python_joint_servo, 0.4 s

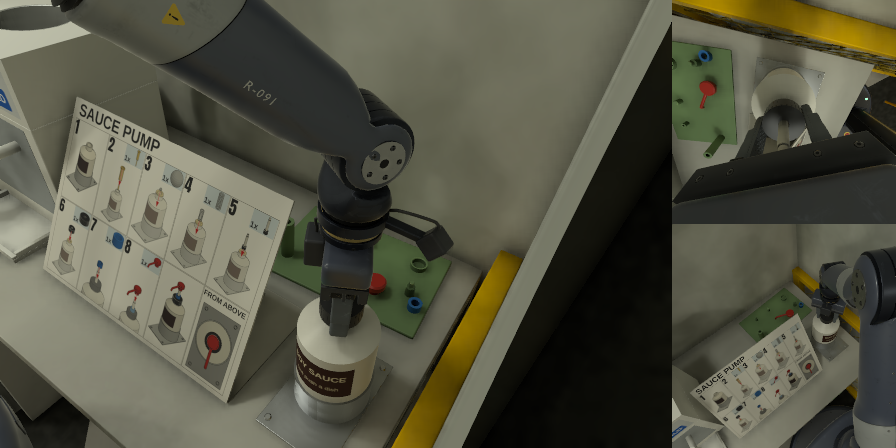R joints 32 43 87 0 50 -150, 454 -241 187, -1 0 -100, -88 -48 0, 51. Torso joints 528. Base. Camera 149 -397 613, 65 37 -66, 54 -84 7
arm.servo_j([0.550, 0.749, 1.526, 0.001, 0.874, -2.619])
arm.gripper.move(0.051)
torso.move(0.528)
base.move(0.000, 0.000, 0.000)

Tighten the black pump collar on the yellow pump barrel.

arm.servo_j([0.550, 0.750, 1.524, 0.005, 0.873, -2.151])
arm.gripper.move(0.045)
